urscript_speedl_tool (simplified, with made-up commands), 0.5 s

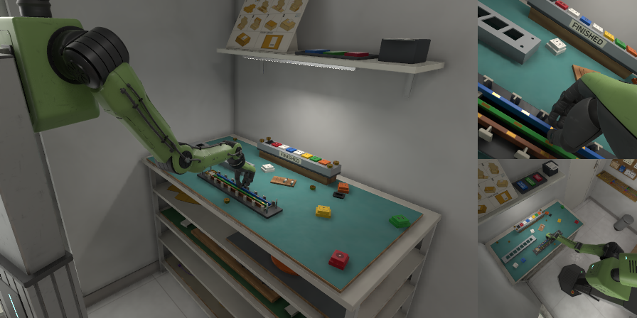R 21 615 1143, -10 99 4, 73 4 68, 9, tips 15 36 123, 24 60 126, 6 59 125, -10 43 56. Base. Camera 1483, 1 40 92, 100 -1 0

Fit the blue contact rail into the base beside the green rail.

speedl(in_tool([0.002, -0.001, -0.025, 0.00, 0.00, 0.00]), a=5)
rq_move(211)
set_thumb([0.000, -0.003, 0.001])
set_index([0.000, 0.000, 0.000])
set_middle([0.000, 0.000, 0.000])
set_ring([0.000, 0.000, 0.000])
set_base([0.000, 0.000, 0.000])
